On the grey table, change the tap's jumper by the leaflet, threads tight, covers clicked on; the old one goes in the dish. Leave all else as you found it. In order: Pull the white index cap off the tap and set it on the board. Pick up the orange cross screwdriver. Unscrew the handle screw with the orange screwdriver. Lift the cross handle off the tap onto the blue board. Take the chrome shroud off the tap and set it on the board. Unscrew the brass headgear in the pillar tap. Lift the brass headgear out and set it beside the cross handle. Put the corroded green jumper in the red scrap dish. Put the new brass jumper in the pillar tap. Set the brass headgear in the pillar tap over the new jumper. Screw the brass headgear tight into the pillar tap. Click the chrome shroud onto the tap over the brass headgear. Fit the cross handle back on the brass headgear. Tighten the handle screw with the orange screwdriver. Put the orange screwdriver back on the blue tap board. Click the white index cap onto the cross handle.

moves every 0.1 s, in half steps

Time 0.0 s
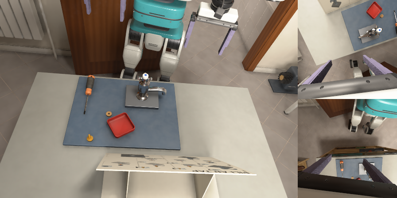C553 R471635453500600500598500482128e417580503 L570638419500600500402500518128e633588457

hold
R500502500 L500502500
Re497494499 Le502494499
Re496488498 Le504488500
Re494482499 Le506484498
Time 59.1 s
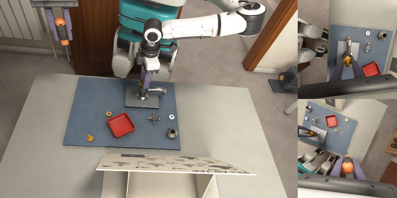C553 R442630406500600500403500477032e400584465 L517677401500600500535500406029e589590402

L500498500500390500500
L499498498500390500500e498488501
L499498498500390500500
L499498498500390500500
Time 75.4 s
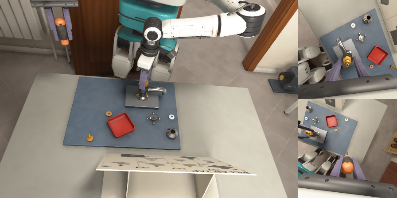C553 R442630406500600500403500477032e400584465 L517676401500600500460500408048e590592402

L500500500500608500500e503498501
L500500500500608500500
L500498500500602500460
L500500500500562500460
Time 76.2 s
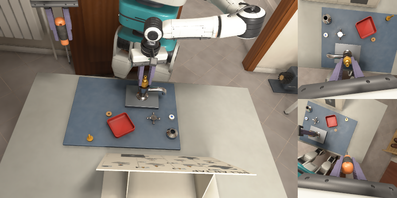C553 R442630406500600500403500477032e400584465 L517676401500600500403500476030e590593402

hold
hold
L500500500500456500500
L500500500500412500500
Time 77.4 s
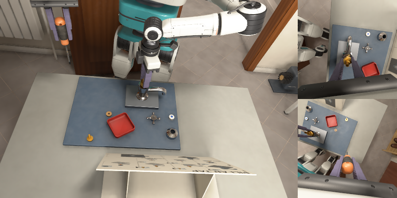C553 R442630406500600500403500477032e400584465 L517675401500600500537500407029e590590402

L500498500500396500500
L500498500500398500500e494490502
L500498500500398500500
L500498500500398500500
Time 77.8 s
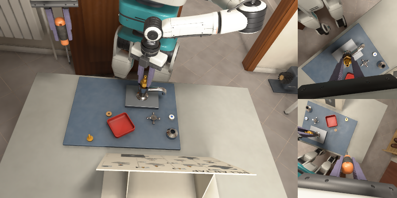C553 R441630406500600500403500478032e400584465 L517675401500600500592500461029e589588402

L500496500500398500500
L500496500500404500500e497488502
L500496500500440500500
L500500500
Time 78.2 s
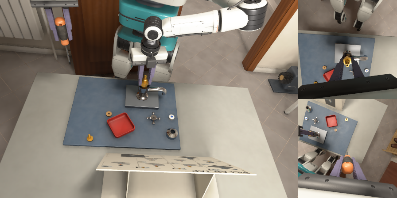C553 R442630406500600500403500477032e400584465 L517675401500600500597500524029e589586402

hold
hold
L500492500
L500484500
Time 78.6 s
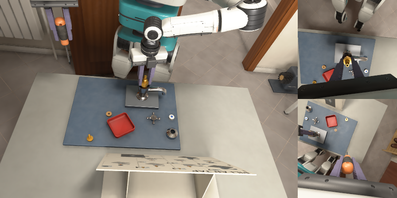C553 R442630406500600500403500477032e400584465 L517675401500600500597500525029e589586403

L500476500
L500470500
L501456497500506500500
L502446492500518500500
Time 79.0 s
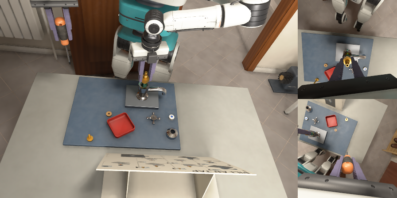C553 R442630406500600500403500477032e400584465 L517668401500600500597500523029e590583403

L506456480500546500500
L510478467500572500500
L511492462500582500500
L510498460500586500500e506510498
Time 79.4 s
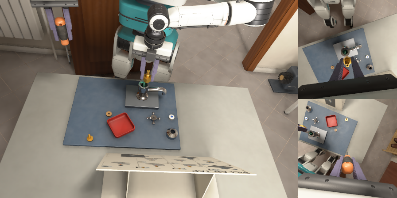C553 R442630405500600500403500477032e400584465 L518661395500600500597500476029e592584404

L510500460500586500500e504506500
L510500460500586500500
L512500459498586501500
L512498459498586501500
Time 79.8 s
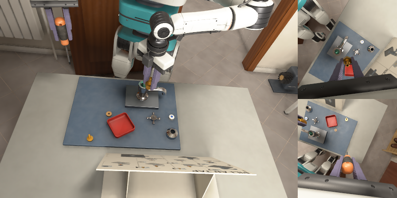C553 R442630406500600500403500477032e400584465 L521661386500600501562501421029e593586403

L510498460497586499500
L510500463499588498500
L510500463500588500500
L510500460500586500500
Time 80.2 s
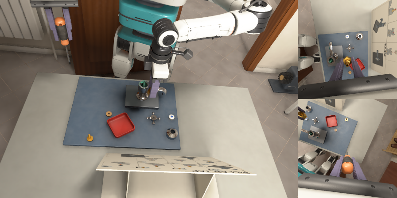C553 R441630406500600500403500478032e400584465 L523661377500600500500500400029e593589403

L512500459500586500500e497502499
L510498460498586501500
L508500461497586499500
L511506462499586498500
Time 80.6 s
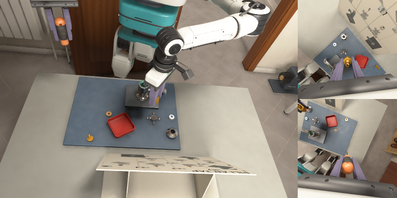C553 R442630406500600500403500477032e400584465 L525661368500600500439500421029e592591402

L510512460500586500500
L510520460500586500500
L510538463498584501500
L509558466498578501500
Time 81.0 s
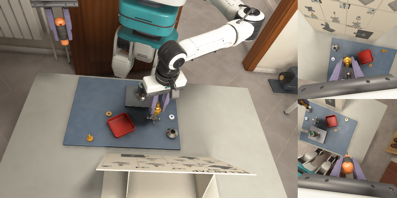C553 R442630406500600500403500477032e400584465 L527666360500600500403500474029e590595401

L507584477499552498500
L502602489497522499500
L501600497498508501500
L500586500
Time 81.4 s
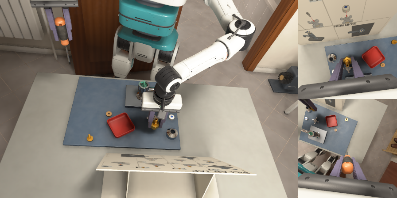C553 R442630406500600500403500477032e400584465 L528687356500600500400500499029e587606400

L500562500
L500538500
L500522500
L500518500500500500519
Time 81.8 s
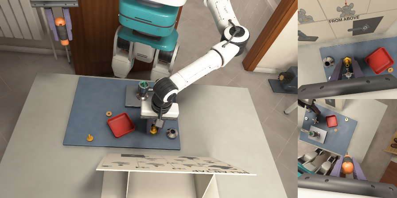C553 R442630406500600500403500477032e400584465 L528697356500600500400500499029e586611401

L500510500
hold
L500502500
hold
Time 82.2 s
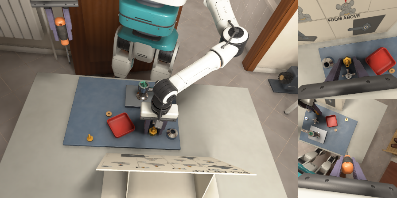C553 R442630406500600500403500477032e400584465 L528699356500600500400500499048e586612401

hold
hold
hold
L500486500e502486499
L500470500
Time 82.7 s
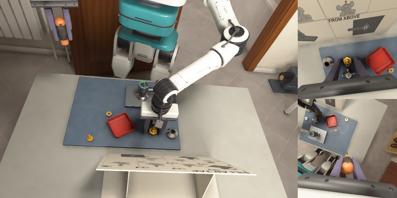C553 R442630405500600500403500477032e400584465 L528697356500600500400500499048e586611401

L500444500
L501420502
L499402503
L496398512500500500480
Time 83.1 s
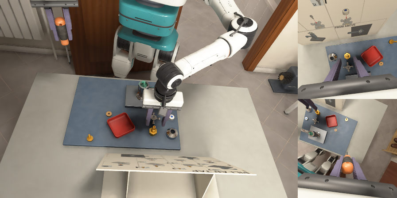C553 R442630406500600500403500477032e400584465 L528678357499600500400499499048e589602401

L489416543
L483442573
L475472594
L472492604
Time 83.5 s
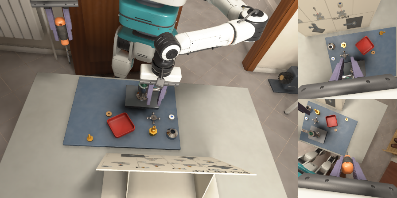C553 R442630406500600500403500477032e400584465 L524668374500600499400500500028e593595402

L471500607e501486502
L471502607
L474506600
L477514586
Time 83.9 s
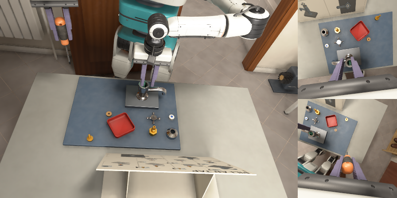C553 R442630406500600500403500477032e400584465 L518668396500600499400500499028e593593402

L485528555
L492538524
L498536508
L501526502
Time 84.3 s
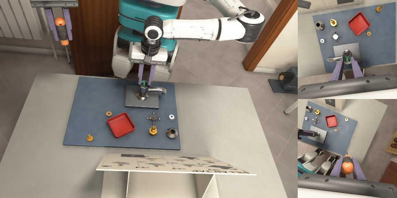C553 R442630405500600500403500477032e400584465 L517675401500600500400500499028e591596401

L500512500
hold
hold
L500500500500500500472
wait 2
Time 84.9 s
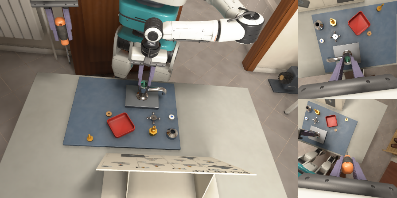C553 R442630406500600500403500477032e400584465 L517676401500600500400500499028e591597401

hold
hold
hold
hold
hold
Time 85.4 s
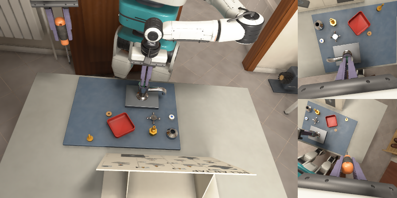C553 R442630406500600500403500477032e400584465 L517676401500600500400500499007e591597401

L500490500
L500480500
L500470500
L497464495
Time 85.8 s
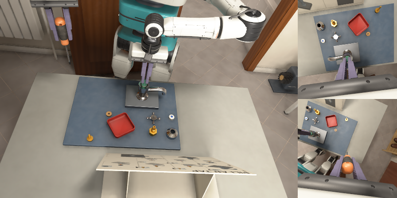C553 R442630406500600500403500477032e400584465 L516671401499600500400499499007e592595402

L487462473
L475468450
L461486428
L452504410e438500492
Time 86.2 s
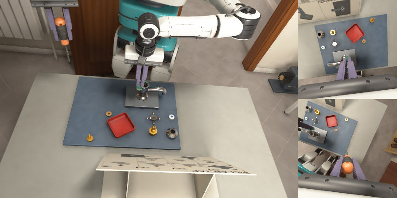C553 R442630406500600500403500477032e400584465 L510666389500600501400500499007e586594401

L448514405
L450516404
L453532409
L457550418
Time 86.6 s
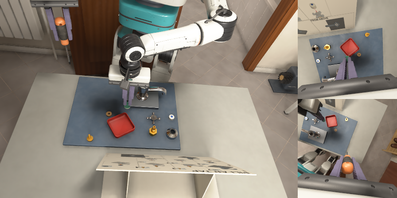C553 R442630406500600500403500477032e400584465 L499672368500600501400500499007e569597400

L470568443497500499500
L484574468
L493560485
L497540495
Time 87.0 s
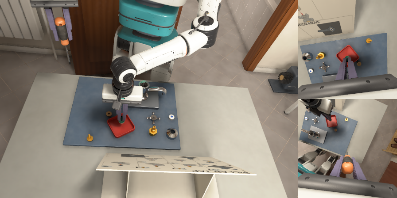C553 R442630406500600500403500477032e400584465 L496685362500600500400500499007e558606402

L499518498
L500506500
hold
hold
L501510502
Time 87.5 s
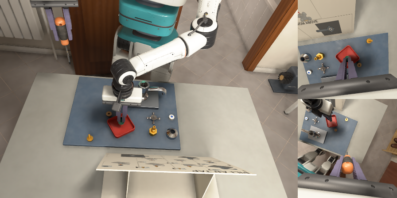C553 R442630406500600500403500477032e400584465 L496687362500600500400500499007e558607402

L501522502
L500530500
L500530500
L500524500
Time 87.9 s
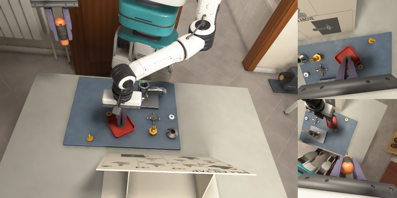C553 R442630406500600500403500477032e400584465 L496693362500600500400500499007e557610402

L500516500498500501522
L500510500
hold
hold
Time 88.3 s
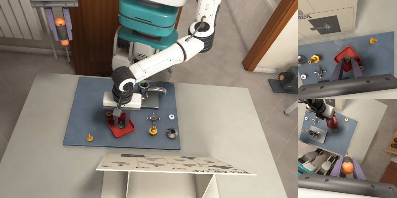C553 R442630406500600500403500477032e400584465 L496695362500600500400500499028e558611402

hold
hold
L500484500
L496468498500502500500
L480456487492514505500
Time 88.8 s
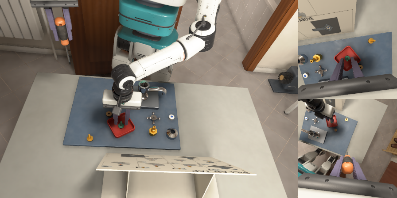C553 R442630406500600500403500477032e400584465 L495692362500600499400500500029e558610402

L455454474481530512500
L428474458469550518500
L404498447460564519500
L405510449456562516500
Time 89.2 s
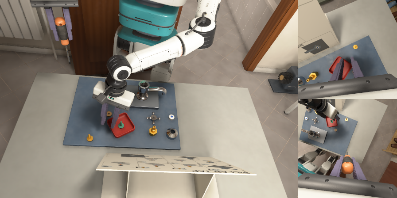C553 R442630406500600500403500477032e400584465 L481686353485597481407492535029e556608402

L416508454457554511500
L441506467467538507500
L464502481479522504500
L483502492489510502500
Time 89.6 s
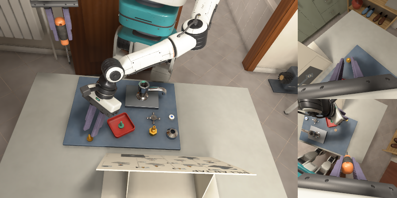C553 R442630406500600500403500477032e400584465 L467687346471589465422499563029e552611404

L494502499497504502500
hold
L502500499
L500502500
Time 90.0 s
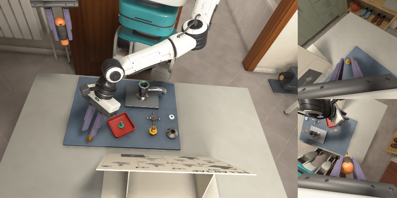C553 R442630406500600500403500477032e400584465 L466687346470588464423500564029e552611404

L500510500
L500520500
L499526498
L499528498
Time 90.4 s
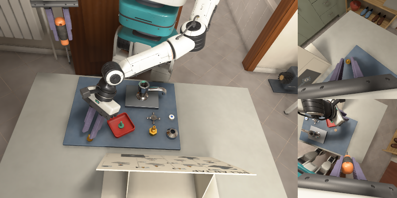C553 R442630406500600500403500477032e400584465 L466691346470588464423500564029e551613404

L500526500
L502520499
hold
hold
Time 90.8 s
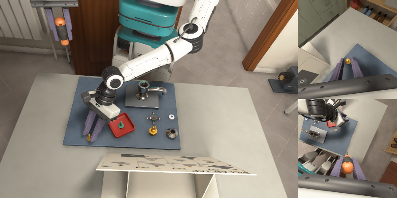C553 R442630406500600500403500477032e400584465 L466695346470588464423500564029e550616405

L500500500500500500472
hold
hold
hold
hold
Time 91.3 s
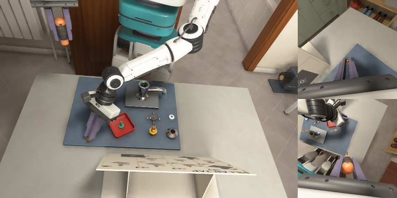C553 R442630406500600500403500477032e400584465 L466695346470588464423500564007e550616405

hold
hold
hold
L498488501
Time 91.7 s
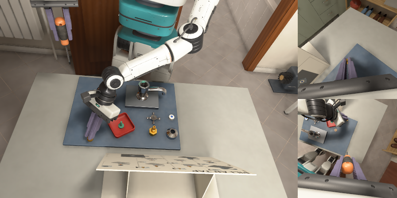C553 R442630406500600500403500477032e400584465 L466695346470588464423500564007e550616405

L498470501
L500444500
L503420501
L505404504
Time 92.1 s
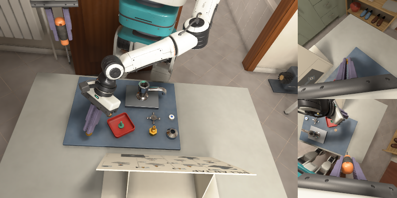C553 R442630406500600500403500477032e400584465 L466681346470588464423500564007e553609403

L510400512
L533420536
L555448560
L569478574
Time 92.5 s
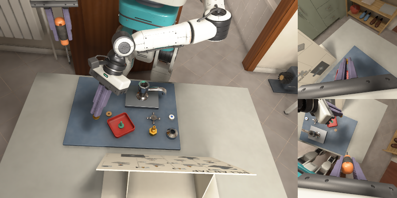C553 R442630406500600500403500477032e400584465 L475665355469588463423500564007e565597400

L573500581
L575510583e582480502
L575508583
L575510583
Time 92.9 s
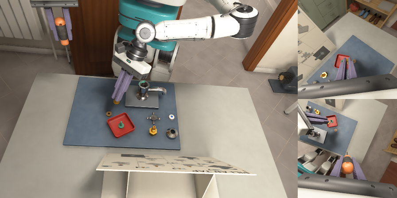C553 R442630406500600500403500477032e400584465 L492666373469588463423500564007e584593401

L575510583
L575510583
L573508584
L567508576
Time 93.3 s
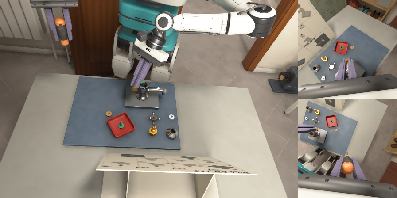C553 R442630406500600500403500477032e400584465 L508668391469588464423500564007e600592404

L559508566
L543506548
L526504529e513498509
L511504514e502496503
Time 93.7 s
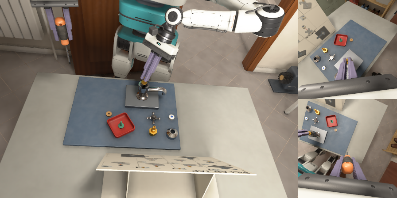C553 R442630406500600500403500477032e400584465 L516668400470588464423500564007e608593407

Le498494501
hold
hold
L500506500
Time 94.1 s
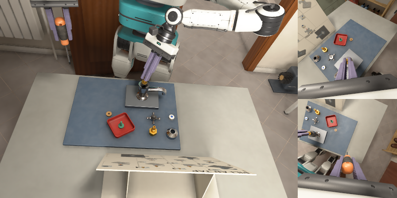C553 R442630406500600500403500477032e400584465 L516669401470588464423500564007e608592407

L500512500
L499516498
L500516500
L500518500
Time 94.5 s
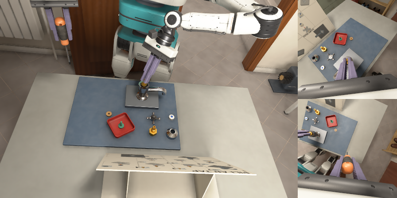C553 R442630406500600500403500477032e400584465 L516672401470588464423500564007e607594407

L500518500
L500518500
L500516500500500500521
L500510500
